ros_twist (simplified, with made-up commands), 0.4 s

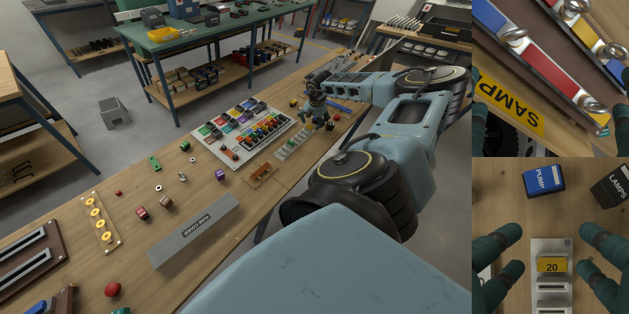R 308 -735 934, -1 -37 -93, -100 1 0, 45, tips 19 -30 131, 19 31 131, -19 32 131, -19 -32 131. L 336 397 1083, 0 0 -100, 68 -73 0, 112, tips 19 66 131, 19 -66 131, -19 -66 131, -19 66 131. Base. Head -45 51. Camera 106 -55 1447, 45 -44 -78, -70 -71 0

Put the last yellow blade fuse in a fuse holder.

right_twist: {linear: {x: 0.000, y: -0.002, z: 0.001}, angular: {x: 0.00, y: 0.00, z: 0.00}}
right_gripper: {position: 0.021}
right_thumb: {thumb_x: 0.000, thumb_y: 0.020, thumb_z: 0.000}
right_index: {index_x: 0.000, index_y: -0.020, index_z: 0.000}
right_middle: {middle_x: 0.000, middle_y: -0.017, middle_z: 0.000}
right_ring: {ring_x: 0.000, ring_y: 0.020, ring_z: 0.000}
left_twist: {linear: {x: 0.000, y: 0.000, z: 0.000}, angular: {x: 0.00, y: 0.00, z: 0.00}}
left_gripper: {position: 0.112}
left_thumb: {thumb_x: 0.000, thumb_y: 0.000, thumb_z: 0.000}
left_index: {index_x: 0.000, index_y: 0.000, index_z: 0.000}
left_middle: {middle_x: 0.000, middle_y: 0.000, middle_z: 0.000}
left_ring: {ring_x: 0.000, ring_y: 0.000, ring_z: 0.000}
cmd_vel: {linear: {x: 0.000, y: 0.000}, angular: {z: 0.000}}
head: {pan: 0.00, tilt: 0.00}
